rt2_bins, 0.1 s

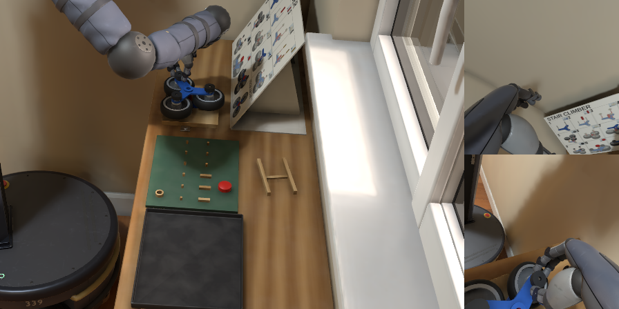R 426 -105 836, -1 -1 -100, -42 91 -1, 18, tips 14 30 124, 25 64 126, 6 63 125, -10 40 63, -21 40 57. L 611 -23 1313, 0 0 -100, -100 0 0, 96, tips 15 12 123, 21 -106 124, 4 -106 125, -13 -107 122, -28 -104 102. Camera 111 -1605 1815, 24 74 -63, 97 -24 8

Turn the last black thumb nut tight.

0 128 128 128 127 128 89 245 128 126 129 128 129 128 128 129 129 128 128 128 127 128 127 128 128 128 128 128 128 0 128 128 128 128 128 128 128 128 128 128 128 128 128 128 128
